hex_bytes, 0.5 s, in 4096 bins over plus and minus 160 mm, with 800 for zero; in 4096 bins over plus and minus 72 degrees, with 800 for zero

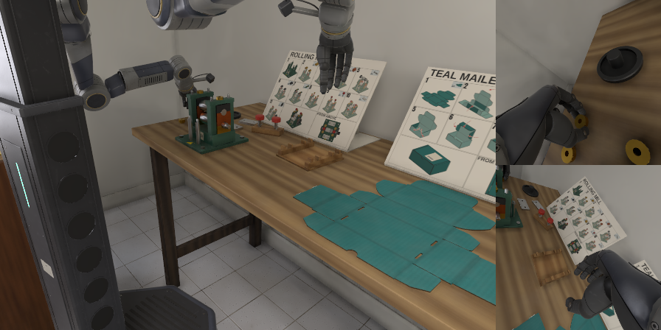R 183 164 833, 0 100 0, 27 0 96, 44, tips 15 17 124, 22 76 126, 4 76 126, -13 76 121, -27 78 109. L -209 394 1355, 0 100 0, -10 0 -99, 20, tips 15 -28 125, 24 -62 126, 6 -64 125, -10 -40 66, -21 -39 60. Base. Camera 411, 0 41 91, 100 0 0

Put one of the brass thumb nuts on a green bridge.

8008008008008008008BD80080080080080080080080080080080080080080080081082874B7FF7FF7F9F778087687D47EE8577E88018547E68018007CA8098017CA800800800
